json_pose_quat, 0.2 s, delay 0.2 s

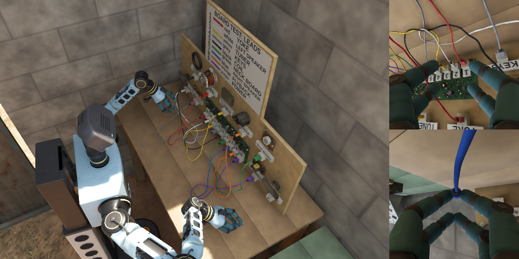R 512 -263 81, 77 -28 -57, 34 94 0, 8, tips 18 -9 132, 19 15 132, -19 6 130, -19 -7 131. L 425 398 174, 59 -19 -78, 31 95 0, 39, tips 19 28 131, 19 -28 131, -19 -28 131, -19 28 131. Base. Camera 169 -757 1318, 21 63 -75, 95 -31 0
{"right": {"position": [0.512, -0.263, 0.081], "rotation": [0.458, 0.154, 0.872, -0.082], "gripper": 0.008, "thumb": [0.018, -0.009, 0.132], "index": [0.019, 0.015, 0.132], "middle": [-0.019, 0.006, 0.130], "ring": [-0.019, -0.007, 0.131]}, "left": {"position": [0.425, 0.398, 0.174], "rotation": [0.326, 0.148, 0.932, -0.052], "gripper": 0.039, "thumb": [0.019, 0.028, 0.131], "index": [0.019, -0.028, 0.131], "middle": [-0.019, -0.028, 0.131], "ring": [-0.019, 0.028, 0.131]}, "base": [0.000, 0.000, 0.000]}

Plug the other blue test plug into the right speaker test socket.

{"right": {"position": [0.578, -0.224, 0.083], "rotation": [0.468, 0.000, 0.884, 0.003], "gripper": 0.000, "thumb": [0.018, -0.002, 0.129], "index": [0.019, 0.005, 0.128], "middle": [-0.019, -0.001, 0.128], "ring": [-0.019, -0.001, 0.128]}}
